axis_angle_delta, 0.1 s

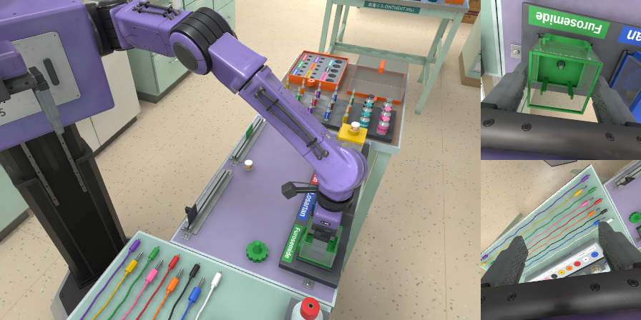R 356 -47 409, 0 0 -100, 0 100 0, 94. L 631 371 80, 1 0 -100, -44 90 0, 83. Base. Camera 840 -46 704, -56 48 -68, 65 76 0

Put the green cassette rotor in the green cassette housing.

right position: 0.0 0.0 0.0
left position: 0.1 -0.1 0.9; rotation: 0.85 -0.46 -0.26 0.2; gripper: 8.8
